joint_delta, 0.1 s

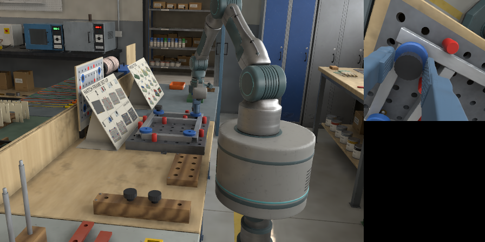R joints 45 45 97 0 38 -75, 444 -408 96, 0 0 -100, -49 87 0, 47. Torso joints 254. Base. Camera -217 1200 598, 40 -86 -31, -90 -43 2

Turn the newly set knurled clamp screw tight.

R512501498500504168500 B500500500
